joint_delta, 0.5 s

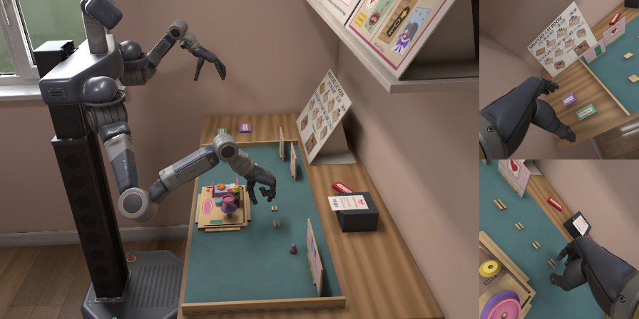R joints 59 51 -62 93 45 -78 -2, 545 -304 906, -1 -7 -100, 97 25 -2, 18, tips 15 24 124, 15 71 125, 6 43 74, -10 41 66, -21 39 59. L joints 91 77 -49 119 83 -98 19, 367 367 1090, 0 0 -100, -100 0 0, 96, tips 15 12 123, 21 -106 124, 4 -106 125, -13 -107 122, -28 -104 102. Torso joints 560. Base. Camera 479 -1437 1697, 0 87 -49, 100 -2 -4

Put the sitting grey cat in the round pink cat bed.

R457501532405321519755501t500500500i500500500m500500500r500500500l500500500 B500500500
